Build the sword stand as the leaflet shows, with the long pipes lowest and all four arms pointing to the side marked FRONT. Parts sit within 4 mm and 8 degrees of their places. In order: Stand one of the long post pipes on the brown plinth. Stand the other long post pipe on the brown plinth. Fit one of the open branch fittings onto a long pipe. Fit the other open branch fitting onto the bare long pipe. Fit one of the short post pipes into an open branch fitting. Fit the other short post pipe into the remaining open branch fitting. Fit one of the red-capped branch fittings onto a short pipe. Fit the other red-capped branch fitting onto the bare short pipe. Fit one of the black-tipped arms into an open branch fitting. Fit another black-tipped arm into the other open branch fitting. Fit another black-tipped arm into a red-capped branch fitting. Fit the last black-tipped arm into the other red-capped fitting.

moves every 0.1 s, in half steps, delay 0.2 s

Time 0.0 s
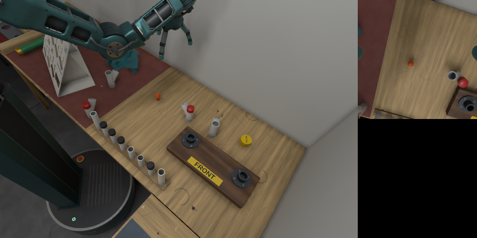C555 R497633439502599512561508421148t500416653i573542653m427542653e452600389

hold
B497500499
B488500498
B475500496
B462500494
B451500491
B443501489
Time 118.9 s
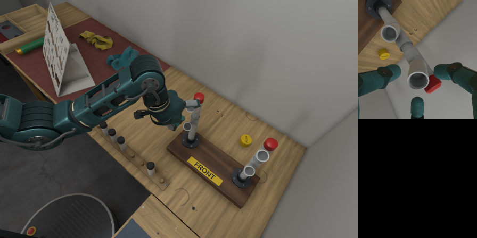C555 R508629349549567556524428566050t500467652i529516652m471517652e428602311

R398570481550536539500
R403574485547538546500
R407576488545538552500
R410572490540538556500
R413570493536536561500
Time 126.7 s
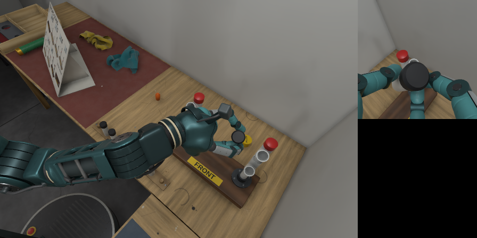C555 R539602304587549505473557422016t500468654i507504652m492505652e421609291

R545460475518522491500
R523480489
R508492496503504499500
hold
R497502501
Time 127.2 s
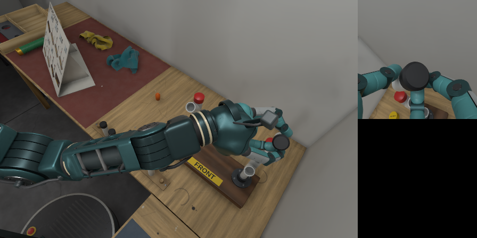C555 R552591297590543495464571439016t500468654i507504652m492505652e431601291

hold
R499506502
R500514500e500514500
R500526500e500528500
R500536500e500540500
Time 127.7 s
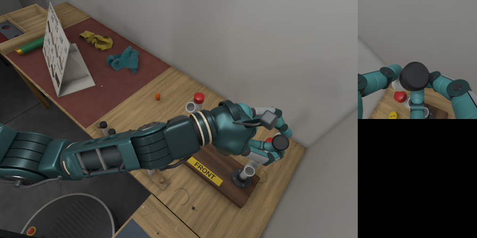C555 R552591297590543495463571440016t500468654i507504652m492505652e431601291

R500544500e500544500
R500554500e498548499
R500556500e496548501
R500548500e498546499
R500542500e500544500
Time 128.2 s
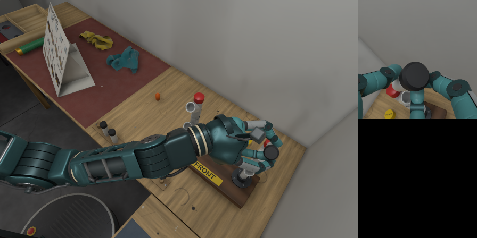C555 R552601297590543495463571439016t500468654i507504652m492505652e431611291

R500542500e500544500
R500544500e500544500
R500546500e498546499
R500546500e498546499
R498542499e500544500
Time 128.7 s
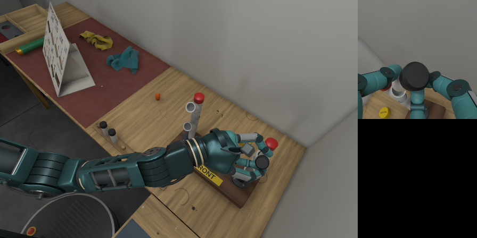C555 R552615297590543495463571439016t500468654i507504652m492505652e431622291

R498542499e500544500
R500544500e500544500
R500544500e500544500
R499542502e500544500
R499540502e500544500
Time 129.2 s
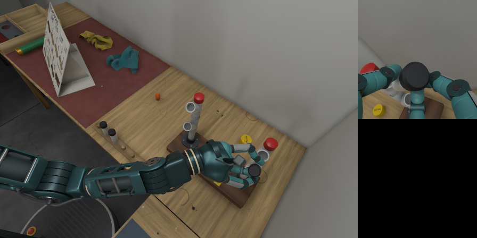C555 R552626297590543495463571439016t500468654i507504652m492505652e431634291

R500542500e500544500
R500542500e500544500
R500544500e500544500
R500544500e500544500
R500538500e500544500
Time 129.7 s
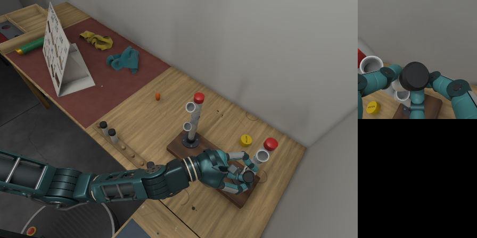C555 R552638297590543495463571439016t500468654i507504652m492505652e431645291

R500530500e502540501
R500518500e502528501
hold
hold
hold
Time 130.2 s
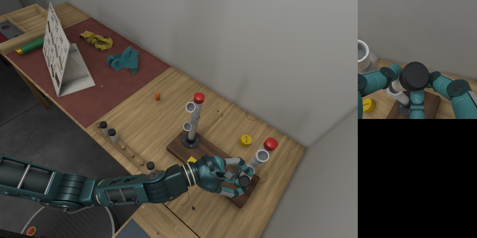C555 R552645297590543495463571439016t500468654i507504652m492505652e431656291

hold
hold
R504510506
R507518509499498502500
R511520512
R511518512499498502500
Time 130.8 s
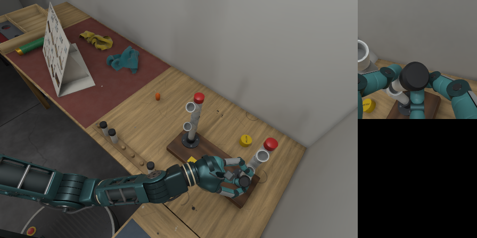C555 R552646297590543495463571440016t500468654i507504652m492505652e431656291

R511518512
R511516512
R511516512499500502500
R509516512
R509514510
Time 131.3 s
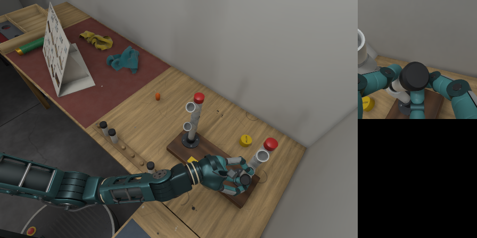C555 R555651300590544496463570439016t500468654i507504652m492505652e433654292

R509516512
R509514512
R507512511
hold
R501502503
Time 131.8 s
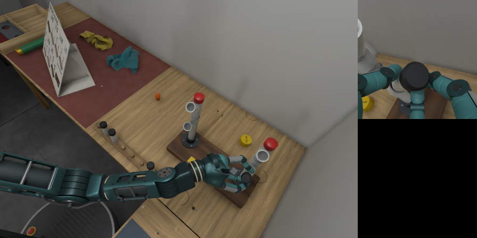C555 R558655303589545496462569439016t500468654i507504652m492505652e434653294

hold
hold
hold
R504506506
R509514512
R512518515
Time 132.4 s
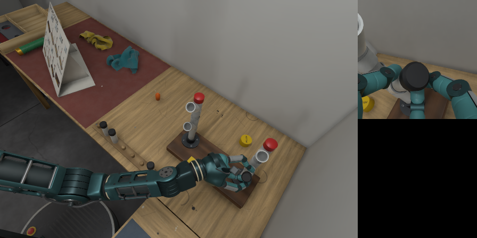C555 R558656304589545496462569439016t500468654i507504652m492505652e435652294

R511516512
R506508508
hold
R501506503
hold
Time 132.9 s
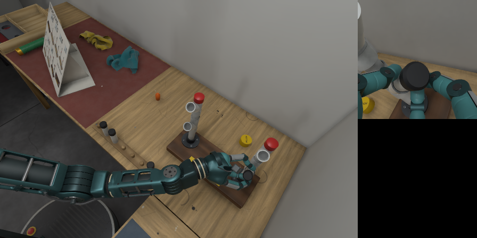C555 R560658306590544496463570439016t500468654i507504652m492504652e436650296

hold
R499506502502498501500t500507499i499499499m502499499
R499508502t500502500m501500500
R500508500503500499500t500500499i501500500m499500500
R500508500t500500499m499501500
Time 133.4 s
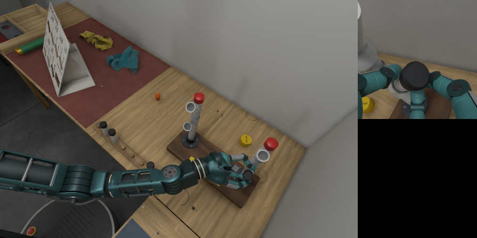C555 R560658307590544496463570439016t500468654i507504652m492504652e436650295

R500508500503500499500t500500499i502501500m498501500
R498506499503500499500t500499500i502501500m497501500
R499504497503500499500t500497499i506504500m493504500
R497500497t500492499i515509500m482510500
R490496499501500498500t500489498i521512500m479512500
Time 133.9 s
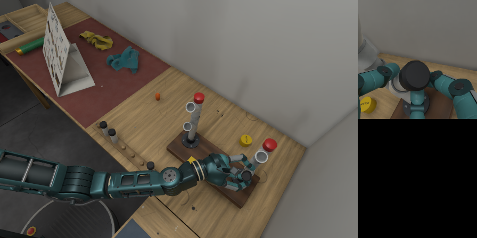C555 R560660307590543497464572440021t500465654i509505652m490506652e436651295

R481492500t500487499i522513500m479512500
R474488502t500490499i517510500m485509500
R468484501t500495500
R461484501t500501500
R452484504497498501500t500503500
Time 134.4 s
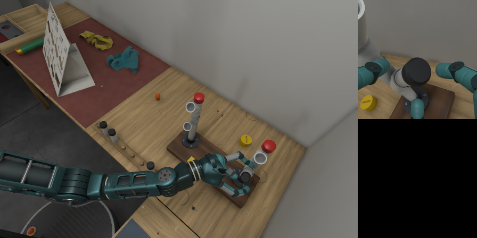C555 R558659306591542498465573441065t500451652i531518653m468519652e433654295

R426488512489494502500t500504500
R399494517479492505500t500504500
R379506524469490510500t500505500
R374514528466488513500t500503500
R373520530462488517500
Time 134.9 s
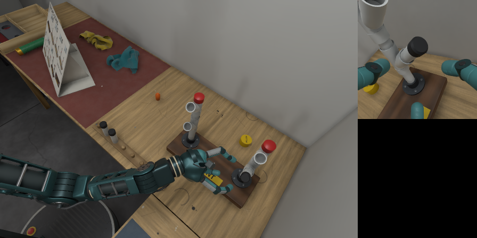C555 R540656308590544497466567434074t500452652i538522653m462522652e420665295

R375522530464488519500
R375526530466488520500
R373526530465486522500
R372528532467486522500
R377532531468486525500
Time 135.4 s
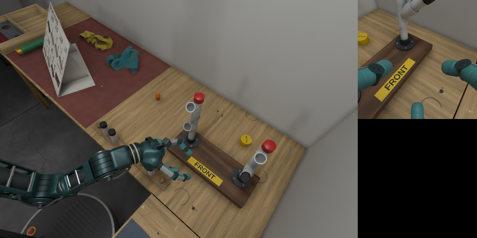C555 R508661315584554491466539414072t500455652i538522653m462522652e400674297

R386542530468484525500
R402550525468482525500
R448552516479486518500
R492546504490492511500
R511530498
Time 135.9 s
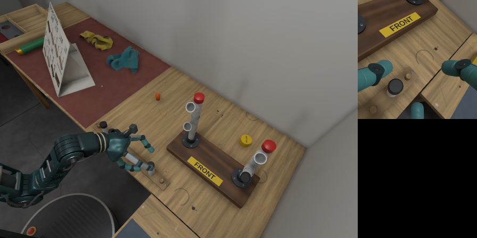C555 R477670322573566484473506404072t500455652i538522653m462522652e385678298

hold
hold
hold
hold
hold
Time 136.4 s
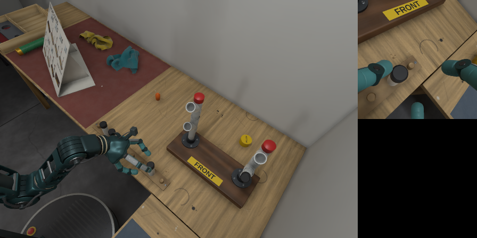C555 R477677322571569483476501403072t500455652i538522653m462522652e383678297

Rt500497500i491495501m508495502
Ri493496503m507496503
Rt500497500i493496503m507496503
Ri493496502m507496502
Ri491495501m508495501
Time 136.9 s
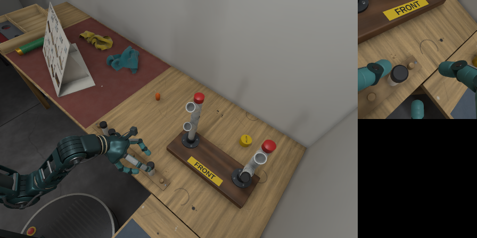C555 R477676322571569483476501403066t500453652i533519654m466519654e383678297

Ri490494500m510494500
Ri489494499m511494499
Ri488493497m511494498
Ri488493497m511493497
Ri488493496m511493497
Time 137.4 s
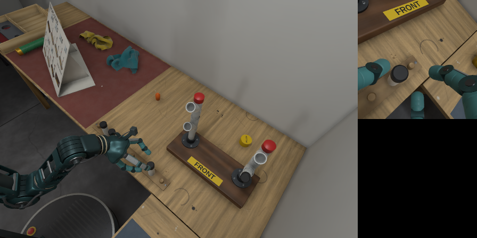C555 R477676322571569483476501403048t500452652i521512656m478513656e383678297

Rm510494497
hold
R502504501m503498499
R506520500498500499500
R511538498
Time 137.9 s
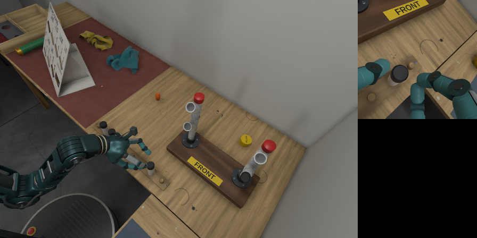C555 R477676322571569483476501403027t500452652i507504652m493504652e383678297

R511548498
R511552498
R510550497
R507546498
R508538503
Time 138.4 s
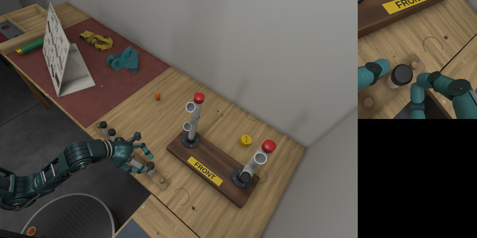C555 R479686322571568483476500403026t500452652i507504652m493504652e380679296

R506532506
R504520506
hold
hold
hold
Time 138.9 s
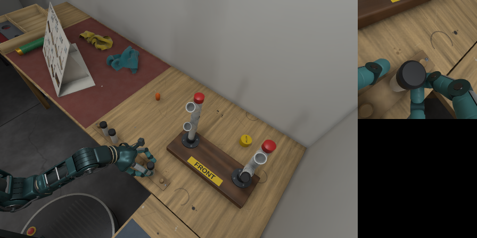C555 R481695323571568483476500403027t500452652i507504652m493504652e378679295

Rt500516501
R500500500498502499500
Rt500516500
R500500500500500500500t500517499
Rt500518497m503498498
Rt500520496i498499499m505497497
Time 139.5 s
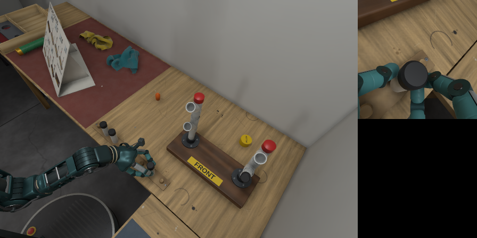C555 R481695322571568481476499403018t500465654i507504652m493504652e377679295

Rt500524492i496498498m508495495
Rt500527489i494496497m510494493
Ri492495496m513493492
Rt500527489i490494495m515492491
hold
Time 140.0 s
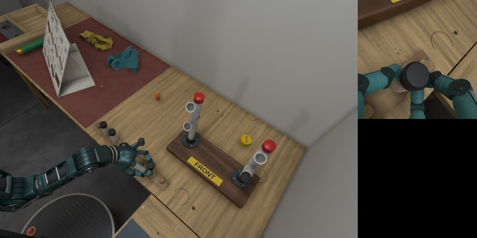C555 R481695323571568482476500403017t500468655i508504652m492505652e378679295

hold
R499480497
R501456498
R506432502503504497500
R514422509512510491500
R530408523527520482500
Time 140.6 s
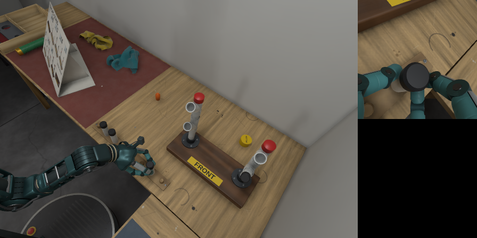C555 R481691323571568482476500403016t500469655i507504652m492505652e379679295

R547396535543530473500
R559390544554532466500
R564394548559530464500
R566404548557524465500
R565418550552518467500
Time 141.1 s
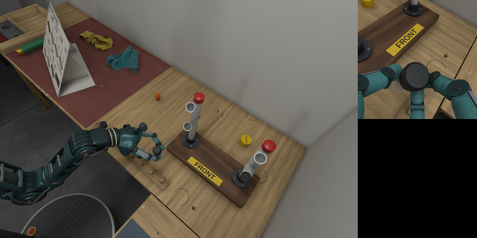C555 R490667329579559486461531414016t500469655i507504652m492505652e389677300

R554456546536510476500
R537494539520502486500
R518510521508500494500
R506504508
hold
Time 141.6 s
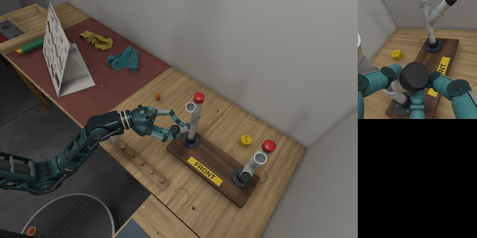C555 R505651341590544494462569438016t500469655i507504652m492505652e398674307

hold
R503508503499498502500
R507512509
R509514512
R509514512
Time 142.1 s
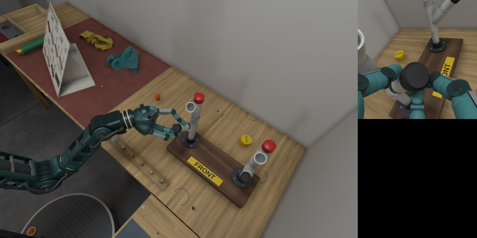C555 R506651342590543495463570439016t500469655i507504652m492505652e398674308

R509512512
R507512509
R504506506
hold
hold
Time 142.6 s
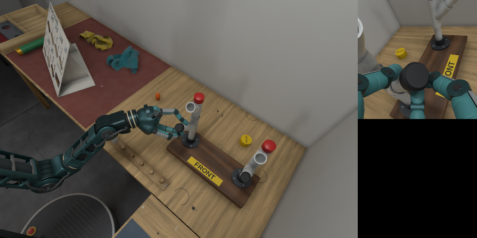C555 R508655345590544495463570439016t500469655i507504652m492505652e399673308

R500500500
hold
R502502501
R504508506
R507514511
R510518514
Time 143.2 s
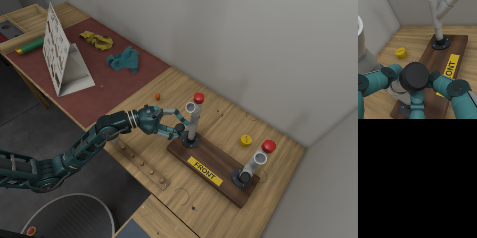C555 R509656346590544495463570439016t500469655i507504652m492505652e399673309

R511516512
hold
R501504503499500502500
hold
hold
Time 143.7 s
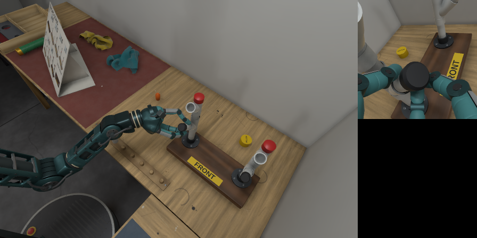C555 R511658348590543495463570439016t500469655i507504652m492505652e400673310

hold
R500506500500500500500t500506498i499499499m502499499
Rt500502500i499500500m501500500
R500508500503500499500t500500499i501500500m499500500
R500508500t500500499i501501500m499501500
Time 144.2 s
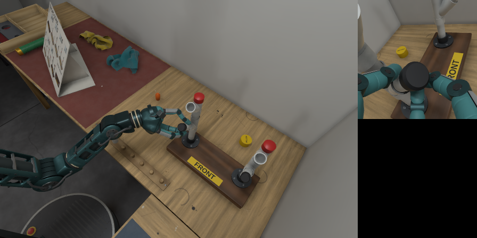C555 R510659348590543495463570439017t500467655i507504653m492505652e400673310

R499508497503500499500t500500499i502501500m498501500
R499504497503500499500t500499500i502501500m497502500
R499504497503500499500t500497499i507504500m492505500
R496500499503500499500t500494498i516509500m481511499
R479492499t500491498i520512500m480511500
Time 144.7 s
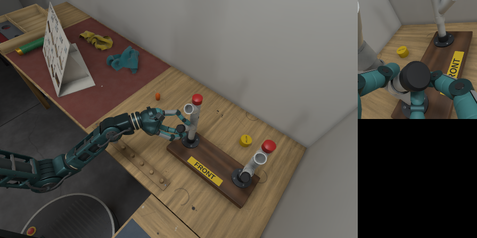C555 R510660348590543496464572441022t500465655i509505653m489506652e399673309

R459480503t500488499i521512500m481511500
R439476504498500499500t500489500i517510500m486508501
R426478506495500502500t500494500
R404488513484500509500t500500499
R384500523476502515500t500503500m498501500
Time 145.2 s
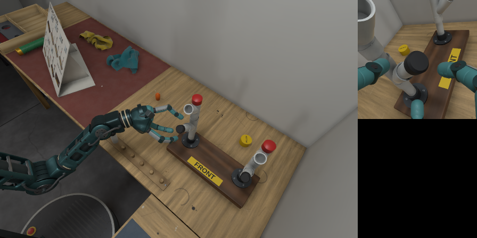C555 R501657348591542496464572441071t500450653i535520653m465520653e395675307

R372512527470500519500t500504500
R369520530466498524500t500505500
R369526530463496527500t500503500
R369530530465496528500
R369534530464494530500
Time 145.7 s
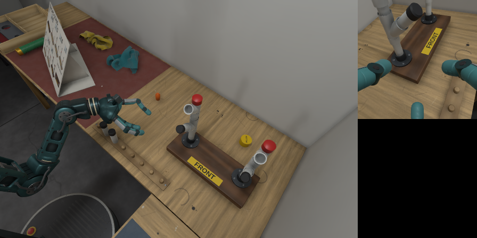C555 R470659354583553486455550426073t500455653i538522653m462522653e384677307

R371536531464492530500
R376544527462488531500
R393552520464488530500
R440552507475492523500
R487548495487496514500
